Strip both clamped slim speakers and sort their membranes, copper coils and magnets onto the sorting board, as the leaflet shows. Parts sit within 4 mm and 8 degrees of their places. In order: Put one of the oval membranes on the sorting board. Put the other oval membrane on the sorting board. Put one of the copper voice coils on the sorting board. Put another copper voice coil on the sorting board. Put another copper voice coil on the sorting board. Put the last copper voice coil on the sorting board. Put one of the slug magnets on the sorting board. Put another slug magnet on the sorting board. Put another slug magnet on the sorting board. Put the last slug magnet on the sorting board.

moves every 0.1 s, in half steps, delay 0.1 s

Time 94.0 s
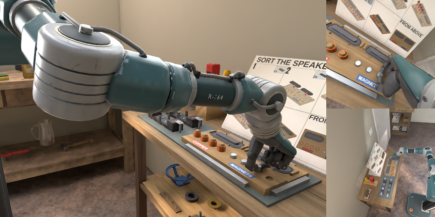C516 R558577379484598507587511548004t518533606i518559609m507545563r490543556l478541551e473509327

R498500501501500496500
R494500502499500485500
R494500500497500480500
R492500501496500478500
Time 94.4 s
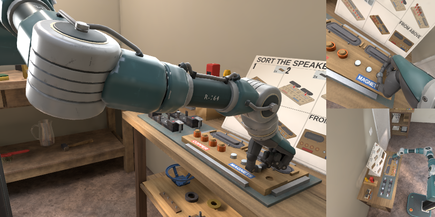C516 R558577379490599507588505548004t517533606i518558609m507545563r490543556l478541551e472508326

R494498502496500482500
hold
R497498503501500497500
hold
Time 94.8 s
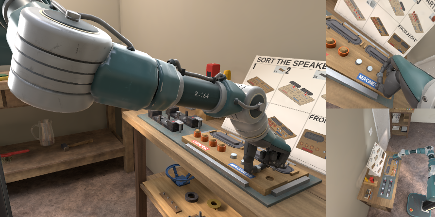C516 R558577379500600505588498548004t517533606i518558609m507545563r490543556l478541551e470505323

hold
Rt500503498i501495497
R496496501t501500500i500499500
Rt500499500i500501500
Rt500498500i500501500
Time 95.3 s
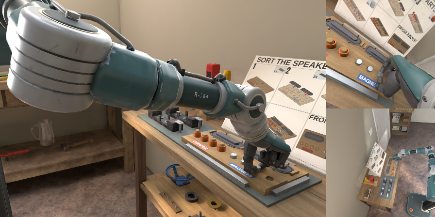C516 R558577379500600505588497548004t517533607i518559609m507545563r490543556l478541551e470505323

Rt500497499i500502499
Rt500497500i500502499
R498496501t499494500i499507499m500499504r500498503l500500502
R498484501t500497500i499505499m500498507r500497504l500499503
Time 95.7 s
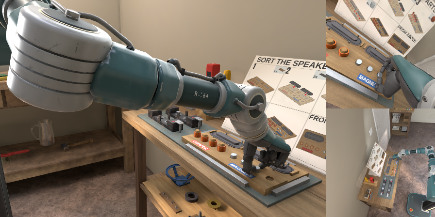C516 R558577379500600505588497548009t517530606i518562608m507545563r490543556l478541551e470505323

R496470501t500499500m500498507r500500505l501498506
R489458517m500500506r500499503
R483454536498500501500m500501504r500500502l500500503
R475462562m500501503r500500502l500500502
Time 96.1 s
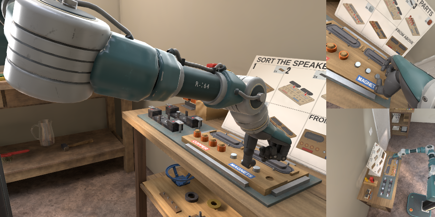C516 R557570381500600505588497548013t517527606i517567607m507543572r490541562l479539557e470501322

R468474585r500500502l500500502
R464486595499500498500r500500502
R462492596r500500502
R462496596498500501500
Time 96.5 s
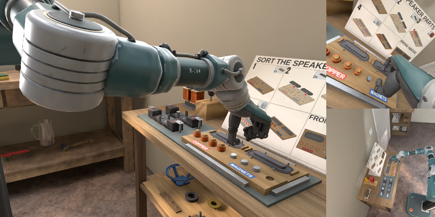C516 R552566396500600504588498548013t517527606i517567607m507544574r490541564l478539559e472507325

R464498597498500501500r500500502
R464498597r500499501
R462498598
R462498596497500499500
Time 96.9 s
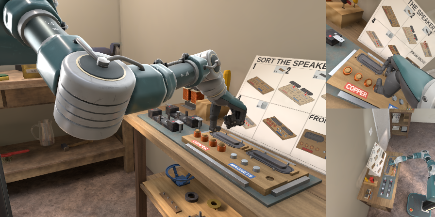C516 R544565417500600503588498548013t517527606i517567607m507544574r490541566l478540559e476520336

R464500595e525544570
R464500597e523540572
R464498597e519538578
R462498596498502501500e517534583
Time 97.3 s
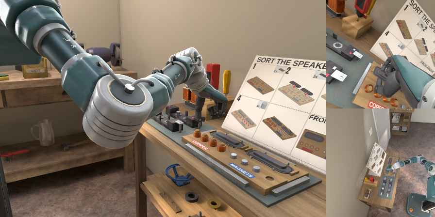C516 R537566439500600502588499548013t517527606i517567607m507544574r490540566l478540559e481530351

R462500596
R464500597
R464500597499500498500
R464500595
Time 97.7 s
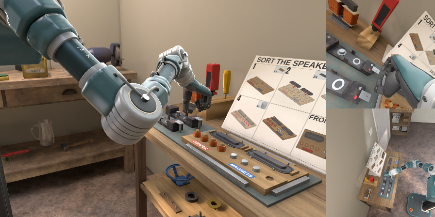C516 R530566460500600501588500547013t517527606i517567607m507544574r490540566l478540559e484537370

R464502595
R464508591
R468512583500500500500
R473520567
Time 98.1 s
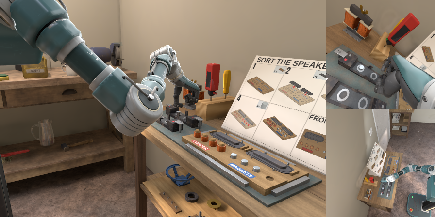C516 R522567480501600500588499547013t517527606i517567607m507544574r490540566l478540559e484540389

R479526550e494502542
R488528527
R495524510
R497516503500500500500
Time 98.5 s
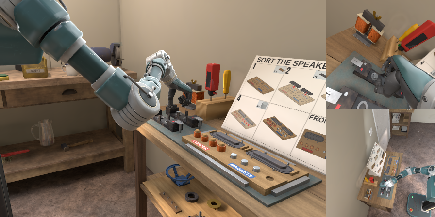C516 R519572491500600500588500547013t517527606i517567607m507544574r490540566l478540559e482541399

hold
hold
hold
R496506501
R496512501
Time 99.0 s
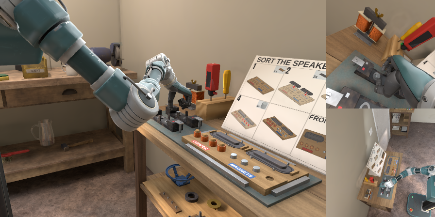C516 R518574492500600500588500547013t517527606i517567607m507544574r490540566l478540559e482542399

R496514501
R498514501t500503500i500498500
R498512501t501505500i501495500
R498508501
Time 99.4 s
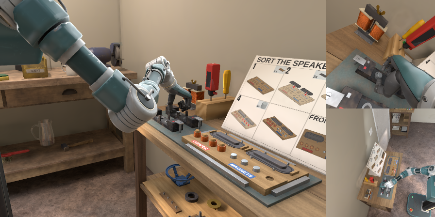C516 R518577492500600500588500547013t517527607i517566607m507544574r490540566l478540559e481543399

Ri500495500
Rt500497500i500495500
hold
Rt500499500i500499500
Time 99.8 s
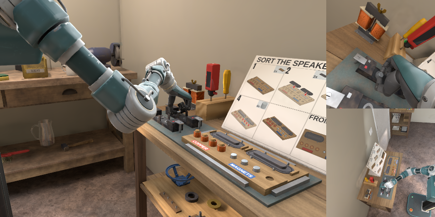C516 R518578492500600500588500547006t518530607i518560608m507544574r490540566l478540559e480543399

Rt500508497i501494497m500500499r500500499l501500499
Rt502516493i503488492m500500497r500500497l500500498
R496498499t502519490i504483489l501500497
R496494501m500500497r500500497
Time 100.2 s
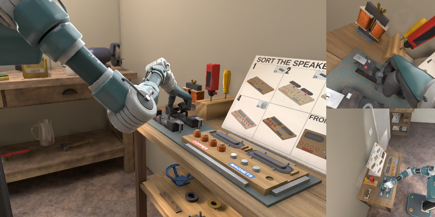C516 R518578492500600500588500547004t518532606i519558607m507544572r490540565l479540558e480543399

Rt501519490i502481488m500500497r500500497l501501498
R498492501m500500497r500500497l500500498
R497492499m500500497r500500497l500500498
R497492499m500500497r500500497l500500498
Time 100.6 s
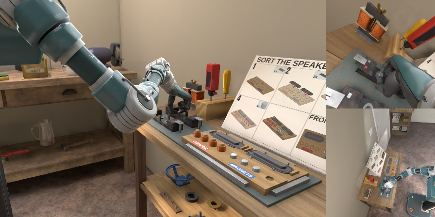C516 R518578492500600500588500547003t517533607i518559608m507544568r491540561l479540555e480543399

R497490499
Rt503519488i504481486m500500497r499501498l500501498
R498492501
hold
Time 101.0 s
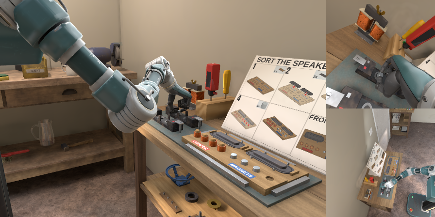C516 R518577492501600500588499547003t517533607i518559609m507544565r490540558l479540553e481543399

Rt502518489m500501499r500501499l500501499
hold
R496498499
Rr500502499
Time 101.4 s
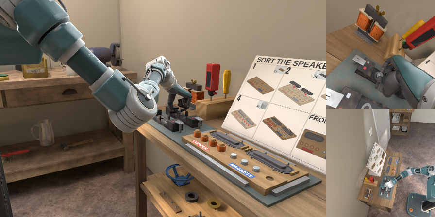C516 R518576492500600500588500547003t518533606i518559609m507545563r490541557l478542551e481543399

R498496501t501516491i504482488
R498482501t501514492i503485489
R499466496t501512494i503486491
R505454479t500510495i502487492
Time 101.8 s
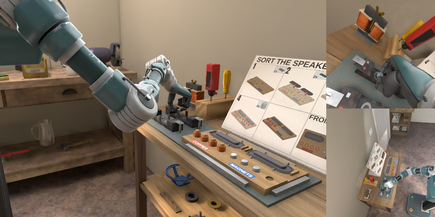C516 R518575492500600500588500547004t518533606i518559609m507545563r490543556l478542551e481542399

R513452457501500502500t500509495i502488492
R524462430501500504500i503489493
R531476408501500504500t500508496e515486416
R534488399501500504500i501490493e511484405
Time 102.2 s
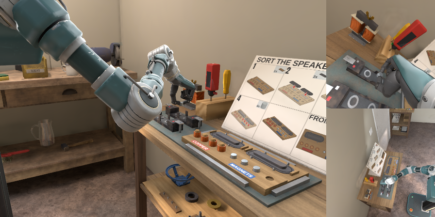C516 R521566483499600501588500547004t519533606i519559609m507545563r490543556l478542551e484540392

R536494398501500504500t500507496
R534498399499500504500i500490494
R534498399501500504500
R536498398502500506500t500507497
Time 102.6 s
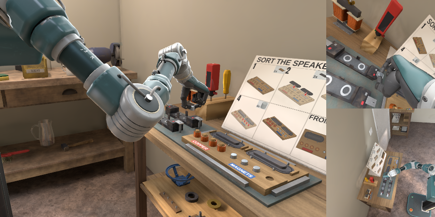C516 R530564461496600502588502547004t518533606i518559608m507545563r490543556l478542551e485537371

R536498396502500506500
R536498398502500506500
R536500398502498506500
R536500398e484450423
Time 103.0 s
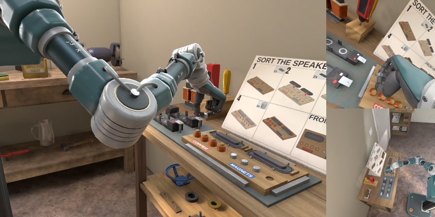C516 R539564435492600504588505547004t518533606i518559608m507545563r490543556l478542551e480528348

R536498398501500504500
R536498398502500506500
R536498398502500506500
R536498398501500504500
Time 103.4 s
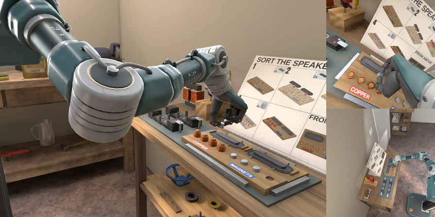C516 R546564415489599505587507548004t518533606i518559608m507545563r490543556l478542551e477520337

R536500398501500504500
R534502399501500504500
R534504399501500504500
R534510403
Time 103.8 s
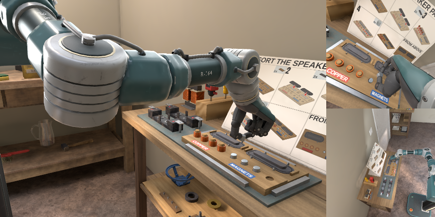C516 R554564393485599507587509548004t518533606i518559608m507545563r490543556l478542551e474511328

R531520413501502502500
R523530433
R515538452
R507536476
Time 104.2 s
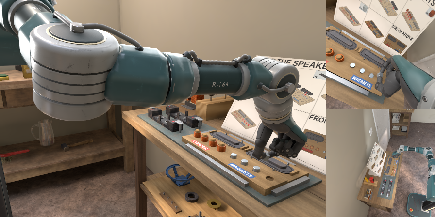C516 R561568374484598508587510547004t518533606i518559608m507545563r490543556l478542551e472509326

R501528491
R498516501
hold
hold
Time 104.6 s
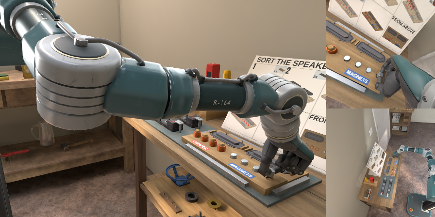C516 R562575371484598508587511547004t518533606i518559608m507545563r490543556l478542551e472512328

hold
Rt499506497
hold
R497496499
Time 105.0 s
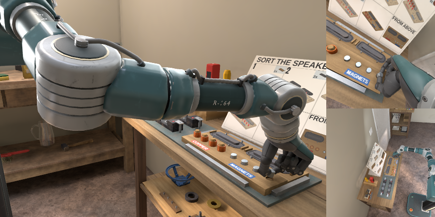C516 R562575371484598508587511547004t518533606i518559608m507545563r490543556l478542551e472512328

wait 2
R496498501
hold
R496498501500498500500
R496500501
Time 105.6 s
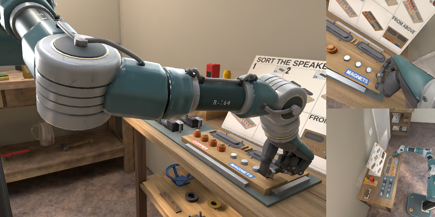C516 R562575370484598507587511548004t518533606i518559608m507545563r490543556l478542551e472512328

R497504503
R497506503
R498506501
hold
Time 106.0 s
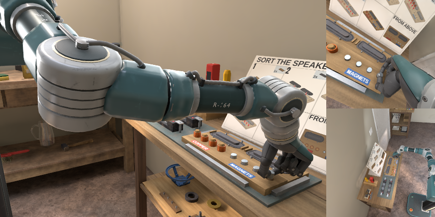C516 R562576371484598507587511548004t518533606i518559608m507545563r490543556l478542551e472513328

R500502500
hold
R498500501
R496500501497500491500
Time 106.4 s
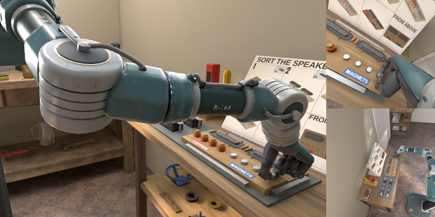C516 R562577370484598507587511548004t518533606i518559608m507545563r490543556l478542551e473513329

R494500502496502482500
R492498501495502479500
R492498501495500479500
hold
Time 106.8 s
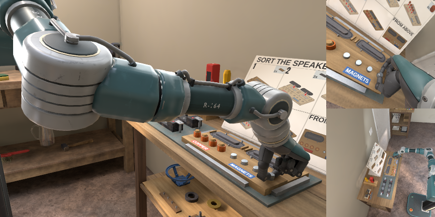C516 R562577370496600504588502547004t518533606i518559608m507545563r490543556l478542551e470511325

R497498503501500496500
hold
hold
Rt500505498i502492495
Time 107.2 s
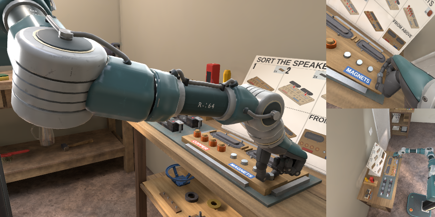C516 R562577371500600504588498547004t518533606i518559608m507545563r490543556l478542551e468510324

R498496501t500502499i501497498
Rt500499500i500501500
Rt500498500
Rt500498500i499502500
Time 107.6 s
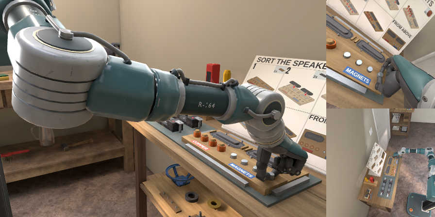C516 R562577371500600504588498547005t518532607i518560609m507545563r490543556l478542551e468510324

Rt500497500i499502500
R496496501t500494501i499507499m500500502r500499501l500499501
R496484501t499496500i499506499m500499506r500499502l500500503
R496468501497500499500t500501499i500502499m500500506r500498506l500498505
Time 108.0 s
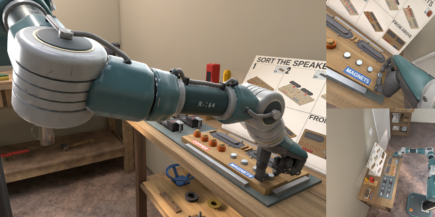C516 R562576371500600504588499547013t518527607i517565608m507545564r490542556l478541552e468510324

R494444502t499497499i499505500m500500506r500499504l500499503
R492424501496500499500t499491501i499510500m500500505r500497504l501498505
R484414502t498489504i498515505m500499504r500498503l501499503
R475416502496500501500t497485511i498516513r500499503l501499503
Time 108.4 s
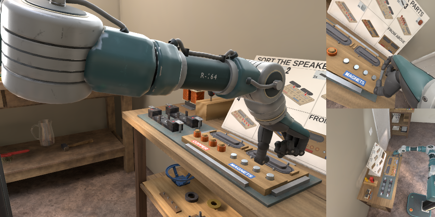C516 R562563371501600501588499547023t517521607i516574608m507544572r490539562l478539557e468502321

R473428503t498485515i499513516
R472444506t500481513i500514511r500501501e508354499
R475460507500500500500t503481506i500514504r500501501
R480470505t502486500i501511499m499500501r500501501
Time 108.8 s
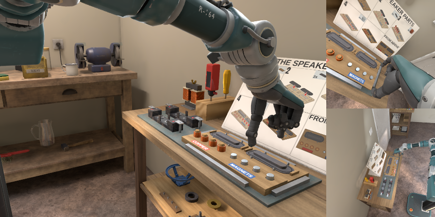C516 R557549371501600500588500548055t515499624i515595625m507543574r490539565l479539559e469477318

R488484502t499492498i500508498r500501501
R494494500i500504499
hold
hold
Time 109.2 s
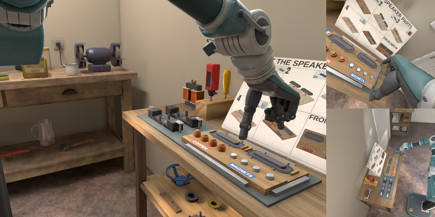C516 R555547372501600500588499547071t515488623i515606624m506543574r490540566l479539559e469466319

hold
hold
hold
R496500501
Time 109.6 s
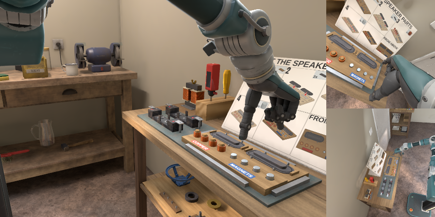C516 R555546372501600500588499547071t515488623i515605624m506543574r490540566l479539559e469466319

hold
hold
hold
hold
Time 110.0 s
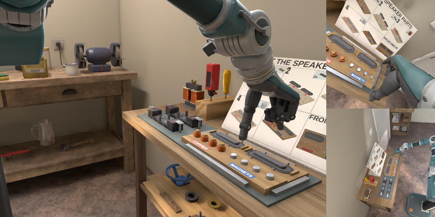C516 R555547372501600500588499547071t515488623i515605624m506543574r490540566l479539559e469466319

done
